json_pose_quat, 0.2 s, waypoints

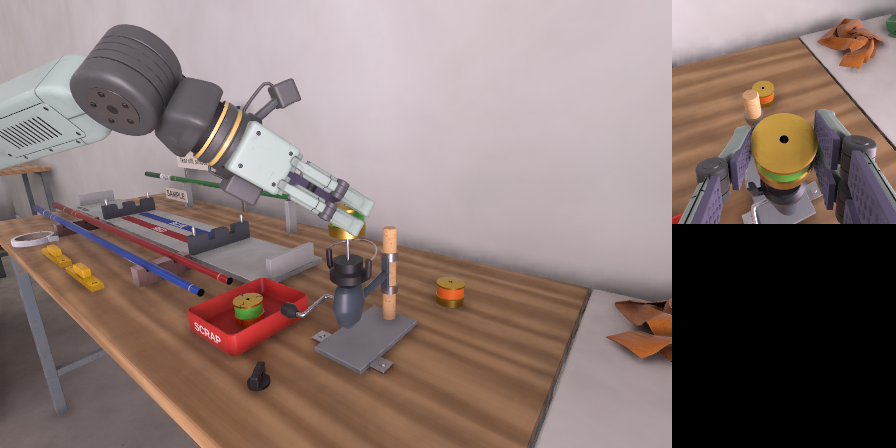R 708 -144 203, 70 -43 -57, -52 -85 0, 44. Camera 345 -373 309, 80 53 -28, 54 -84 -3
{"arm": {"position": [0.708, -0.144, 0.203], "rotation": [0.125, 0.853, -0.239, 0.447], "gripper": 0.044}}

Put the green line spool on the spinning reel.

{"arm": {"position": [0.708, -0.145, 0.198], "rotation": [0.125, 0.853, -0.238, 0.447], "gripper": 0.038}}
